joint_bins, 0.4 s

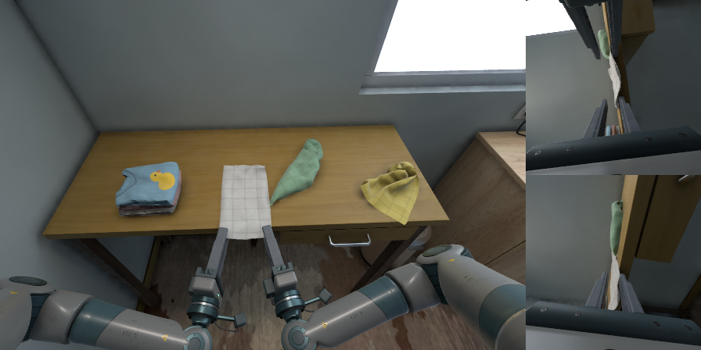R joints 38 26 -114 116 -61 -96 12, 471 -33 852, 98 20 -3, -3 0 -100, 28. L joints 35 33 -111 118 -64 -93 14, 471 86 853, 98 -18 -4, -4 0 -100, 28. Torso joints 765. Base. Head -3 49. Camera 132 -4 1488, 66 -3 -75, -5 -100 0

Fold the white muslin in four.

127 128 128 128 127 128 128 55 127 128 128 129 127 127 128 55 128 128 128 128 128 128
